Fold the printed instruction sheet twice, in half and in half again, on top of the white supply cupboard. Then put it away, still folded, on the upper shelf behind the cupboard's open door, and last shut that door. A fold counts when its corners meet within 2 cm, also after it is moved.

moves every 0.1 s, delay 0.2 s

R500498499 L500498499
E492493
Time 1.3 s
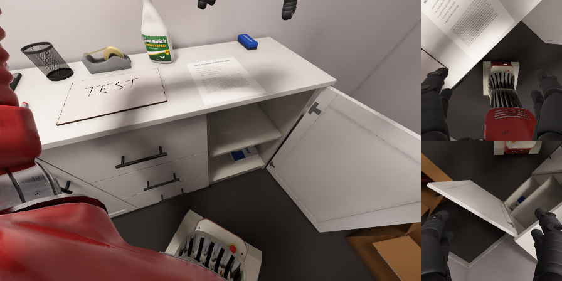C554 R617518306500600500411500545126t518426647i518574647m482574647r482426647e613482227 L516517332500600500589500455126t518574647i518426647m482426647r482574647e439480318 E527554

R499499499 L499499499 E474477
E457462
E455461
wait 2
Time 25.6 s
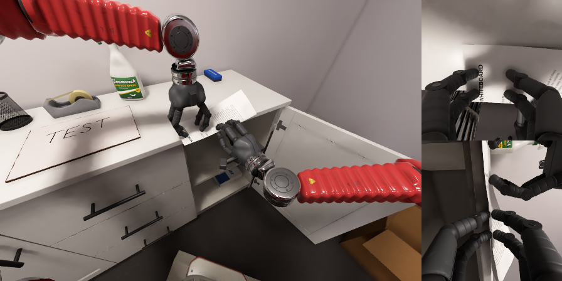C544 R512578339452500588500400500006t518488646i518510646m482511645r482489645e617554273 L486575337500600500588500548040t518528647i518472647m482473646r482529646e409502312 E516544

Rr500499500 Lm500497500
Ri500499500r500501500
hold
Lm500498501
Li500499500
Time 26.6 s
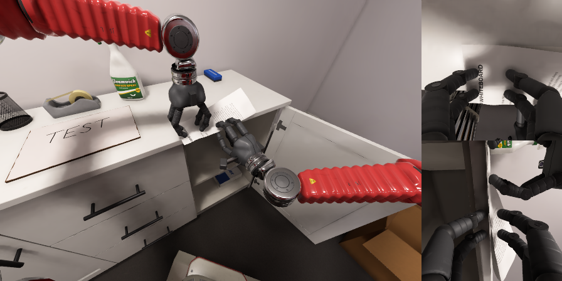C544 R512578339452500588500400500016t518484647i518516647m482516647r482484647e617554273 L486575337500600500588500548040t518528647i518472646m482471647r482528647e409503312 E516544

L499503499500500500500m500499501r500497500
hold
hold
Li500499501r500499500
hold
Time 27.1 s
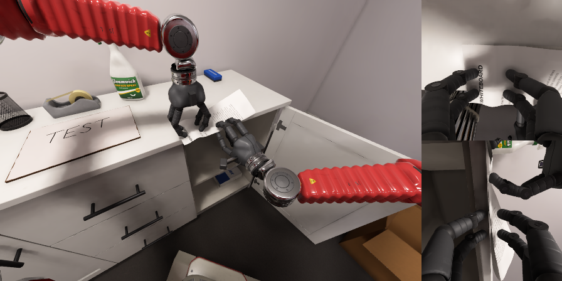C544 R512578339452500588500400500016t518484647i518516647m482516647r482484647e617554273 L486575337500600500588500548040t518528647i518472646m482472646r482526646e409503312 E516544

hold
Lr500500501
Li500498501
hold
R502499501 Lt500502500i500496501m500497501r500503500
R509499505 Li500495500m500496500r500505500
R515498508 Li500494500m500495500
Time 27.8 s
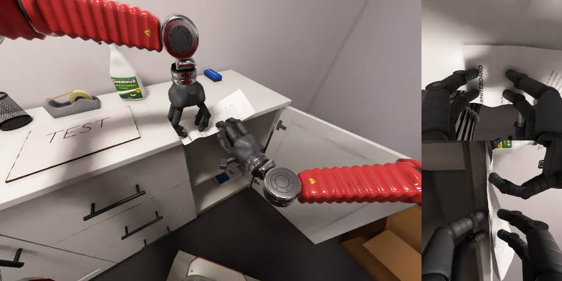C544 R512578339452500588500400500016t518484647i518516647m482516647r482484647e618554273 L486575337500600500588500548040t518528647i518472647m482472647r482526647e409503312 E516544

R518498510 Lr500505500
R518498511e511494490 Li500495501m500496501
R519499510e510494490 Lt500501500i500495501m500496501r500505501
R517499509 Li500494501
R510498505 Lm500495501r500504501
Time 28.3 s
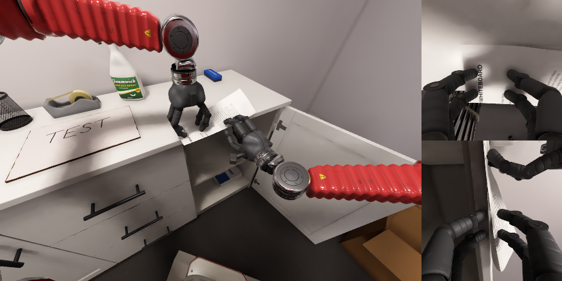C544 R521577344452500588500400500016t518484647i518516647m482516647r482484647e623552267 L486575337500600500588500548043t518530647i518471646m482470646r482529646e409503312 E516544

Lr500505501
hold
Li500494502m500495502
Lt500501500
Lr500506501
R499499500 Li500494501m500495501
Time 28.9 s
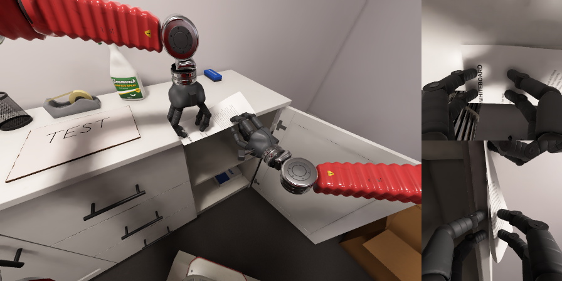C544 R524578346452500588500400500016t518484647i518516647m482516647r482484647e625551265 L486575337500600500588500548045t518530646i518470646m482470646r482530646e409503312 E516544

Li500494501
R499499500 Lr500503501
hold
Lm500495501r500502501
Rt500501500m500499500 Lt500499500
Rt500505500i500496500m500496500r500504500 Lm500495501
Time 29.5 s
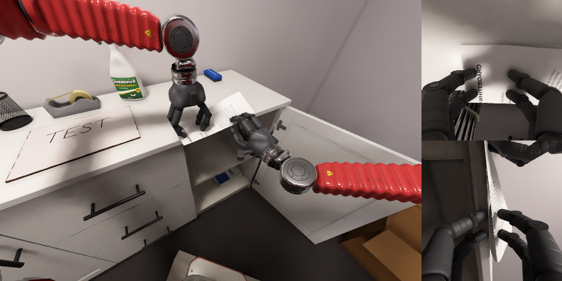C544 R524578346452500588500400500016t518484647i518516647m482516647r482484647e625552266 L486575337500600500588500548046t518531646i518469647m482470647r482531647e409503312 E516544

R500500500t500506500i500495500m500495500r500505500
R500501500t500506500i500495500m500494500r500505500 Li500495501
Rt500506500i500495500m500494500r500505500 Lr500502501
R499500499t500506500i500495500m500494500r500505500
Rt500506500i500495500m500494500r500505500
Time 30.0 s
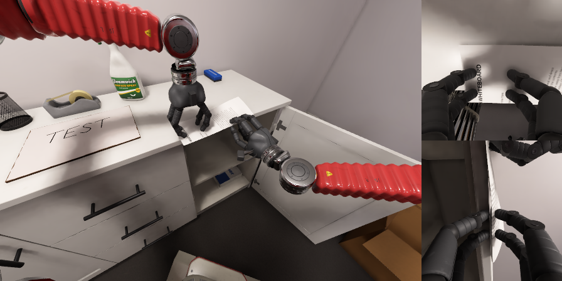C544 R524578346452500588500400500003t518491647i518511647m482510647r482489647e625552266 L486575337500600500588500548045t518530646i518469647m482469647r482531647e409503312 E516544

Rt500506500i500494500m500494500r500505500
Rt500506499i500493499m500493499r500506499 Li500496501
R500499500t500503499i500497499r500508499
Rt500506497i500494497m500494497r500505497
Rt500518491i500476488m500476487r500523488 Lm500496501r500502500
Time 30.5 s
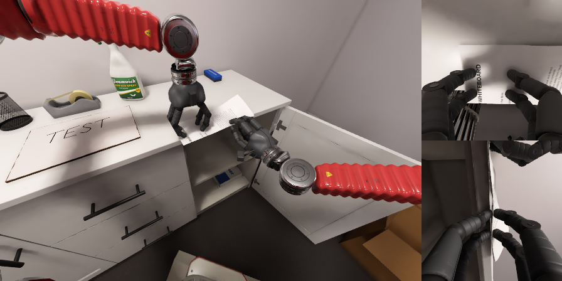C544 R524578346452500588500400500000t518494649i518510649m482507649r482491649e625552266 L486575337500600500588500548046t518530646i518468647m482469647r482531647e409503312 E516544

Rt500529483i500462476m500462474r500537475 Li500497501
Rt500535476i500454465m500455464r500545465
Rt500534476 Lm500497501
Ri500454466
Li500497501
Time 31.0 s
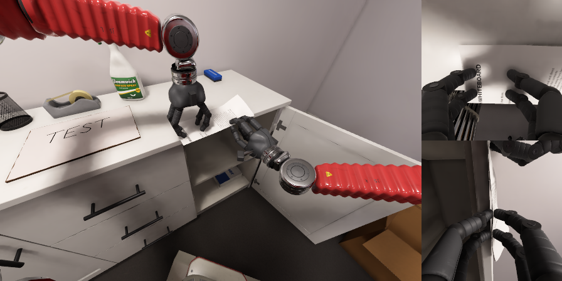C544 R524578346452500588500400500000t518496648i518510648m482507648r482492648e625552266 L486575337500600500588500548046t518530646i518469647m482469647r482531647e409503312 E516544

hold
Li500498501
hold
hold
hold
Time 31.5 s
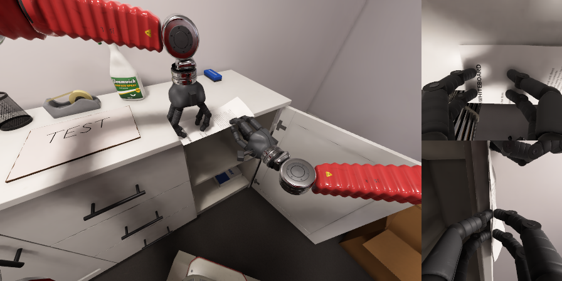C544 R524578346452500588500400500000t518496648i518510648m482507648r482492648e625552266 L486575337500600500588500548045t518530646i518469647m482469647r482531647e409503312 E516544

hold
Rt500532477i500455467m500456465r500544467
Rt500522486i500466479m500467478r500532479 Lr500501500
Rt500502495i500489493m500491493r500510493
Rt500490498i500505498m500508498r500494498 Li500498500
Rt500489499i500508499m500510499r500492499
Rt500489500i500510501m500511500r500490501 Lr500500501
Rt500495501i500505501m500505501r500494501
Rt500500501r500499501 Li500499501
Lm500497500
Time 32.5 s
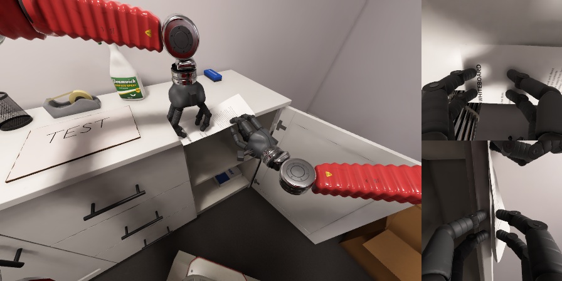C544 R524578346452500588500400500017t518483646i518516646m482516646r482484646e625552266 L486575337500600500588500548045t518530646i518469647m482469647r482531647e409503312 E516544

Rt500501500i500499500m500499500r500501500
R501499501 Lm500498500
R508498504
R515498508
R519497510
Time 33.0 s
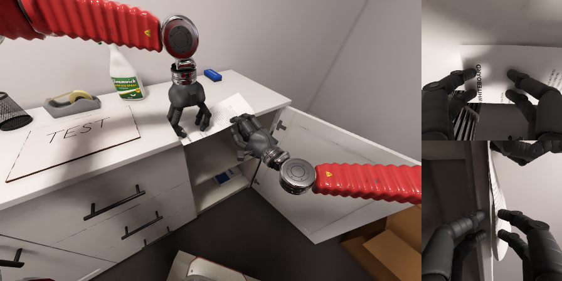C544 R525578347452500588500400500016t518484647i518516646m482516647r482484647e625552265 L486575337500600500588500548045t518530646i518469647m482468647r482531647e409503312 E516544

R518498510e508496491
R518498510 Lm500500501
R516497509 Li500500501
R510498505 Li500500501
Li500499500m500501500r500499500
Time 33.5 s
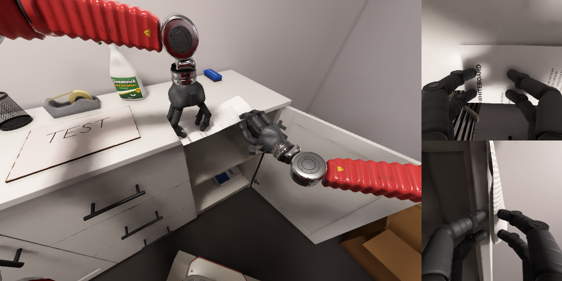C544 R535578352452500588500400500016t518484647i518516646m482516647r482484647e630551260 L486575337500600500588500548045t518530646i518469647m482468647r482531647e409503312 E516544

Li500499500
hold
Li500499500
Li500499500r500499500
Li500500501
Li500500501
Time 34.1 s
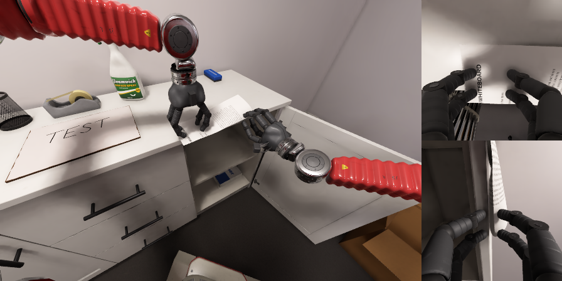C544 R536578353452500588500400500016t518484647i518516646m482516647r482484647e630551259 L486575337500600500588500548045t518530646i518469647m482468647r482531647e409503312 E516544

R500498500497500498500t500504500i500498500m500497500r500503500 Li500500501m500502500
R499497501492500495500t500505500i500496500m500495500r500505500 Li500500501r500498500
R498497502489500494500t500505500m500495500 Li500501500
R499498501490500495500t500505500i500496500m500495500r500505500 Li500500499
Rt500505500i500496500m500495500r500505500 Li500500499
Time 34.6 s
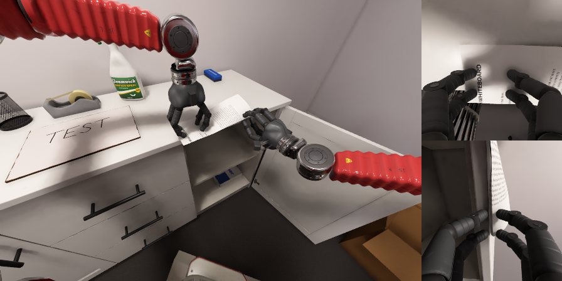C544 R536577354452511587495401510008t518488647i518513646m482512647r482488647e629543261 L486575337500600500588500548045t518530646i518469647m482469647r482531647e409503312 E516544

R500500500502500501500t500505500i500496500m500495500r500505500 Li500499500
R500502500507500504500t500505500i500496500m500495500r500505500 Li500500501
R500502500510500506500t500506500i500495500m500495500r500505500e502534496 Lr500498500
R500501499510500505500t500506500i500494500m500494500r500506500 Lm500502501
R500500499506500503500i500493499m500492499r500507499
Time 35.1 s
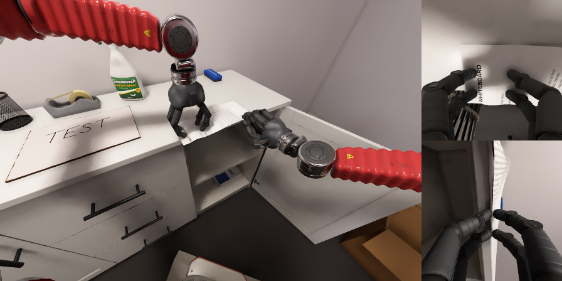C544 R536578354452506587498400505000t518494648i518510647m482508648r482493648e629548260 L486575337500600500588500548045t518530646i518470646m482469646r482531646e408503312 E516544

Rt500508496i500490495m500489495r500510495 Lr500498500
Rt500521489i500472485m500472484r500528484
Rt500531480i500458472m500459470r500542470
Rt500534476i500454466m500454464r500546464 Li500499500m500502500
Rm500457465r500542466
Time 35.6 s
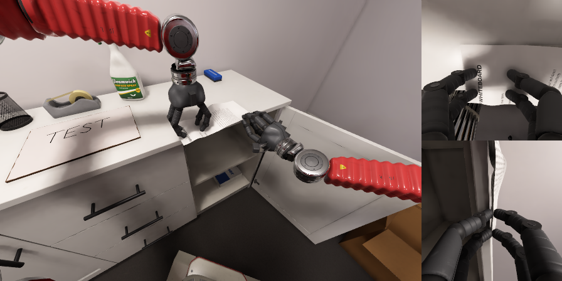C544 R536578354452500588500400500000t518496648i518510648m482504647r482497647e630553259 L486575337500600500588500548044t518530646i518470647m482469647r482531646e409503312 E516544

Lr500497500
hold
L500500500
L500491500
L502480502
L507472505m500499500r500501500
L513471510r500502500
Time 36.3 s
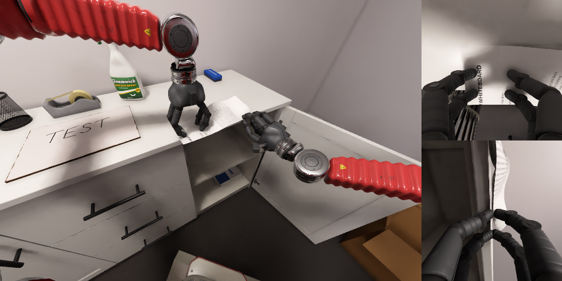C544 R536578353452500588500400500000t518496648i518510648m482505648r482496647e630552259 L486573337500600500588500548045t518530646i518469647m482471647r482529647e409501311 E516544

L518472515
L521473517e527489503
L523473517
L520476515
L511486508
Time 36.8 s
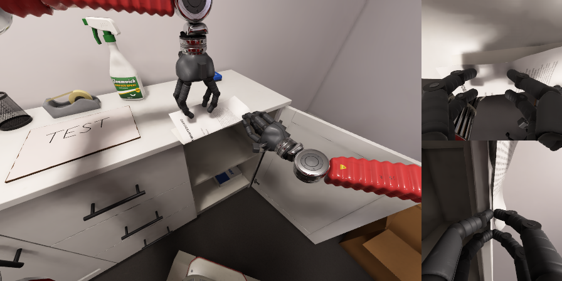C544 R536578353452500588500400500000t518496648i518510648m482505648r482496647e630553259 L493560344500600500588500548045t518530646i518469647m482470647r482530647e418497312 E516544

hold
hold
hold
hold
hold
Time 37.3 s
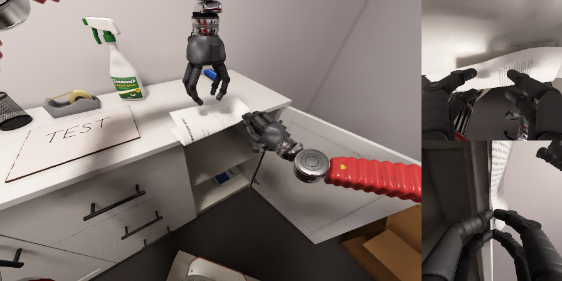C544 R536578353452500588500400500000t518496648i518510648m482505648r482496647e630552259 L499553348500600500588500548045t518530646i518469647m482470647r482530647e424495313 E516544

L499499500
hold
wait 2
L502500498500499500500t500503500i500498500m500497500r500503500
L504501498500497500500t500506500i500494500m500494500r500506500
L506501498500497500500t500509500i500491500m500491500r500509500
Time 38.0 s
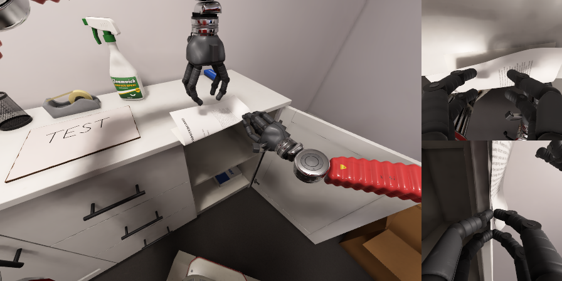C544 R536578353452500588500400500000t518496648i518510648m482505648r482496647e630553259 L499554348500600500587500549046t518531646i518469647m482469647r482531647e425495313 E516544

L506501498500497500500t500511500i500489500m500489500r500511500
L505501498500497500500t500511500i500489500m500488500r500512500
L505501498500497500500t500511500i500488500m500488500r500512500
L505501498500497500500t500510500i500489500m500489500r500511500
L505501498500497500500
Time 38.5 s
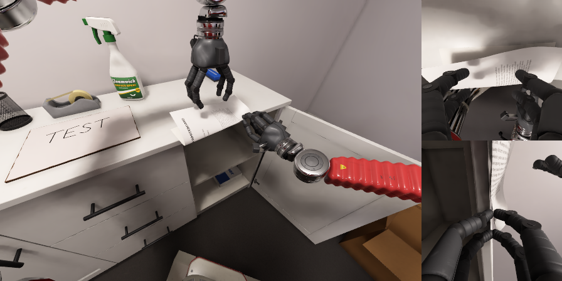C544 R536578353452500588500400500000t518496648i518510648m482505648r482496647e630553259 L501555347500600500585500553073t518545647i518456647m482456647r482544647e427495313 E516544

L505501498500497500500
L505500498500497500500
L505500498500497500500
L505502498
L502509499500499500500
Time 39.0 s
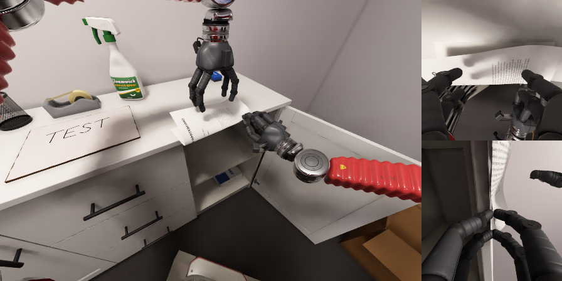C544 R536578353452500588500400500000t518496648i518510648m482505648r482496647e630553259 L505556347500600500581501559090t518553647i518447647m482447647r482553647e430495314 E516544

L499517501
L497520503
L496520503e497506503
L497518502
L497517502
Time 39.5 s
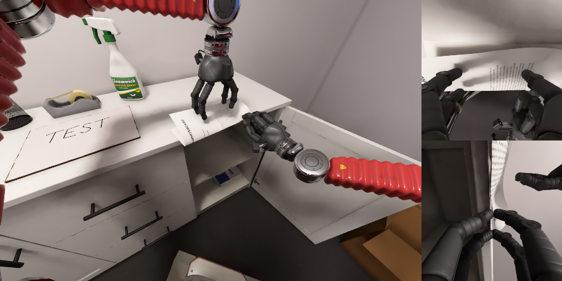C544 R536578353452500588500400500000t518496648i518510648m482505648r482496647e630552259 L504565348500600499581501559090t518553647i518447647m482447647r482553647e430498316 E516544

L498515502
L499514501
L499512500
L499511500
L499506500
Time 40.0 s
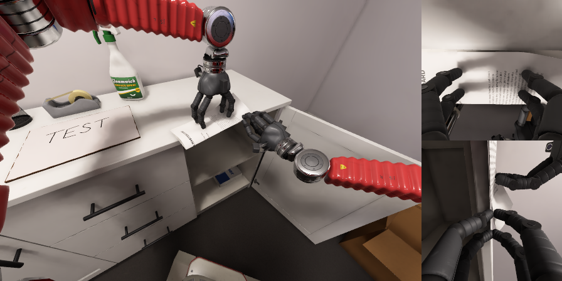C544 R536579353452500588500400500000t518496648i518510648m482505648r482496647e629552259 L504574349499600499581501559090t518553647i518447647m482447647r482553647e429502318 E516544

hold
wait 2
R500498499i500455467m500457466r500542467 Lt500501500
R500498498t500523485i500466478m500468478r500531478 Lt500503500i500498500m500498500r500503500
R501497497t500501495i500490493m500494493r500505494 Li500497500
R501497497t500485499i500509499m500513499r500486499 Lt500503500r500504500
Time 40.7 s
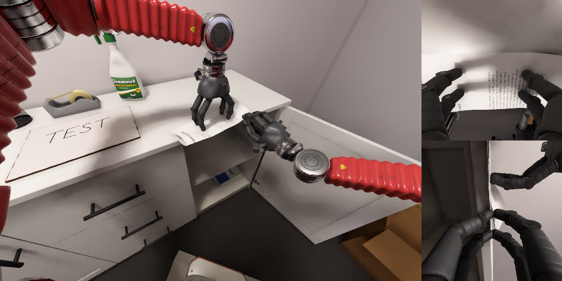C544 R536578354452500588500400500000t518496648i518510648m482505647r482496647e630553259 L504575349500600500581500559090t518553647i518447647m482447647r482553646e429502318 E516544

R501497497t501483499i500513499m500517499r500484500 L501502500501502500500i500496500m500497500
R502497496t501484500i500515501m500516501 L503502500500504500500r500504500
R501497497t500494500i500508501m500508501 L504502499500505500500t500499500
R501497498t500500501i500502500 L505502498500506500500r500503500
L505502498500506500500i500498500
